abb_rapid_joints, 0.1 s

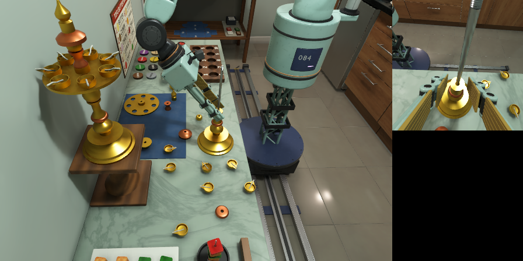R joints 55 56 96 27 62 21, 527 -468 172, 6 61 -79, 99 -10 -1, 50. Torso joints 274. Camera 1197 -564 726, -71 2 -70, 3 100 1
MoveAbsJ [54.7,55.7,95.8,26.9,61.7,21.4], vmax, fine, tool0;
g_MoveTo 50.4;
Set_torso [274.3];

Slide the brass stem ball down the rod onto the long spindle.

MoveAbsJ [55.1,55.7,95.1,26.5,62.5,21.6], vmax, fine, tool0;
